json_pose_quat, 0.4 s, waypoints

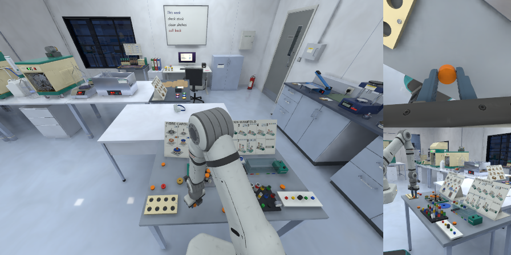R 323 251 65, 2 2 -100, 82 -58 0, 28. Base. Camera 7 175 857, 77 22 -60, 28 -96 0
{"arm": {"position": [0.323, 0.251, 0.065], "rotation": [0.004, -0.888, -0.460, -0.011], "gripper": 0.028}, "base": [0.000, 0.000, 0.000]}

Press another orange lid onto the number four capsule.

{"arm": {"position": [0.451, 0.242, 0.143], "rotation": [0.026, -0.872, -0.487, -0.045], "gripper": 0.015}}
